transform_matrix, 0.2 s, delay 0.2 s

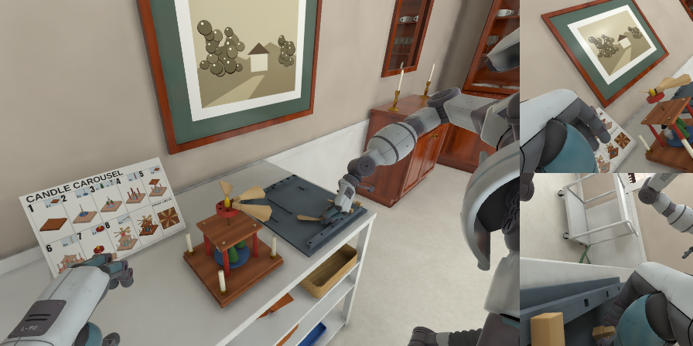R 538 -124 31, 55 30 -78, -41 91 6, 0, tips 21 43 153, 24 70 155, 9 55 84. L 559 600 296, 37 -35 -86, -61 60 -51, 62, tips 22 -17 153, 30 -99 154, 6 -99 154. Camera 224 640 664, 56 -68 -47, -77 -63 -2
right matrix: -0.725 -0.411 0.552 0.538 -0.285 0.910 0.302 -0.124 -0.627 0.062 -0.777 0.031; gripper: 0.000; thumb: 0.021 0.043 0.153; index: 0.024 0.070 0.155; middle: 0.009 0.055 0.084
left matrix: -0.698 -0.611 0.373 0.559 -0.716 0.603 -0.353 0.600 -0.009 -0.513 -0.858 0.296; gripper: 0.062; thumb: 0.022 -0.017 0.153; index: 0.030 -0.099 0.154; middle: 0.006 -0.099 0.154

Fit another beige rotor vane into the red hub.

right matrix: -0.732 -0.407 0.546 0.539 -0.283 0.911 0.298 -0.125 -0.619 0.064 -0.783 0.069; thumb: 0.023 0.056 0.149; index: 0.026 0.058 0.150; middle: 0.009 0.055 0.079
left matrix: -0.698 -0.611 0.373 0.559 -0.716 0.603 -0.353 0.600 -0.009 -0.513 -0.858 0.295; index: 0.030 -0.100 0.155; middle: 0.006 -0.099 0.155
